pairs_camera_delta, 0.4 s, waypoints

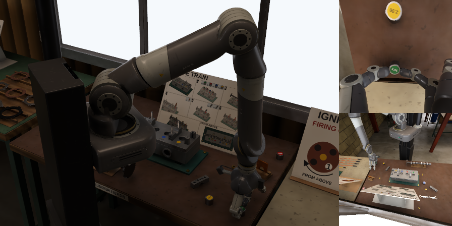R 254 335 1512, 0 86 50, 52 -43 74, 23, tips 0 -26 158, 30 123 159, 0 20 159, -30 123 159. Base. Camera 1078, 0 -86 -51

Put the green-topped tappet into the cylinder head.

position x=-1 y=-34 z=-18 grip=-16 thumb thumb_x=+0 thumb_y=+5 thumb_z=-2 index index_x=+0 index_y=-11 index_z=+9 middle middle_x=+0 middle_y=-7 middle_z=-2 ring ring_x=+0 ring_y=-11 ring_z=+9 | base forward=+0 left=+0 turn_left=+0.0
